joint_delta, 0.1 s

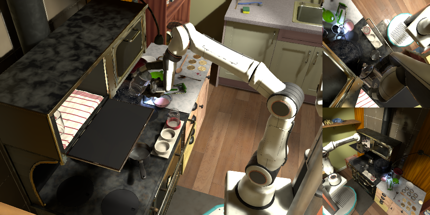R joints 24 -6 86 -14 93 123, 587 -165 1222, 89 9 -44, -44 -4 -90, 60, tips 22 27 176, 33 108 178, 9 108 178, -14 61 80, -31 59 72. Torso joints 396. Base. Camera 323 899 2056, 12 -74 -66, -99 -17 0

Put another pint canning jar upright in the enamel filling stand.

R581510530608504439486t502530493i499485497m499485496r500500500l501500500 B500500500
